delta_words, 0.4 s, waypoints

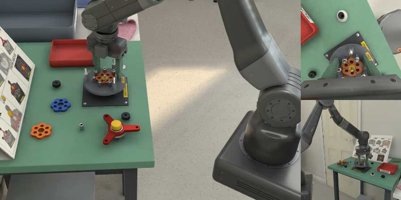R -107 802 1089, 0 100 0, 91 0 -41, 63. Base. Camera 1705, 2 64 77, 100 -3 0

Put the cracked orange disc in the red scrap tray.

R down 5 near 1 ccw 1 close 16
